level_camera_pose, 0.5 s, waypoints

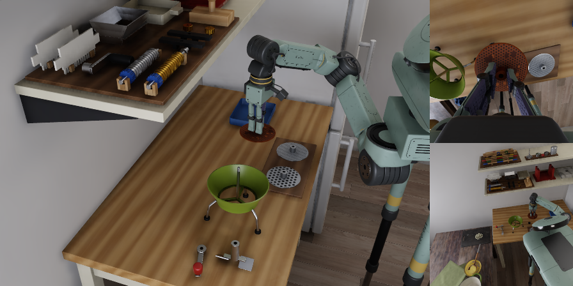R 135 746 1164, 0 100 0, 55 0 84, 20. Base. Camera 945, 0 57 82, 100 0 0
R534687541500600500555500584020 B500500500

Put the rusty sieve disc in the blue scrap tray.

R540699587500600500574500567001
